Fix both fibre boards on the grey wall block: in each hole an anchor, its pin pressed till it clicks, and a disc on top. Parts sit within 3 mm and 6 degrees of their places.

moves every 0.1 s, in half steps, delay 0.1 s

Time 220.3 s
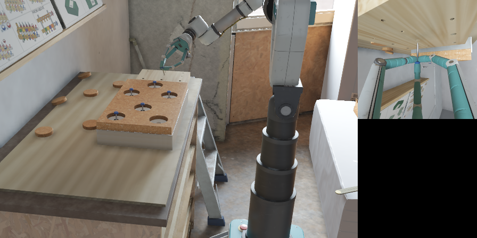C525 R486650695448543426558453433004t500493699i506504699m491505700e599572728

R493504484
R490508479
R490508479
R492506482
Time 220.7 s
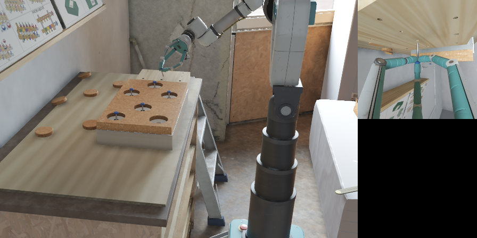C525 R484651693449543426558453433004t500493699i506504699m491505700e598573728

R493506484
R495504487
R494506489
R499510494
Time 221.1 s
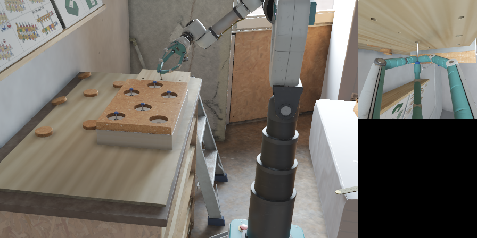C525 R483653690449543426558453433004t500493699i506504699m491505700e597573728

R502516498
R507518504
R507518504t500504499i495499499m508495497
R506512501t500501500i498500500m503498499
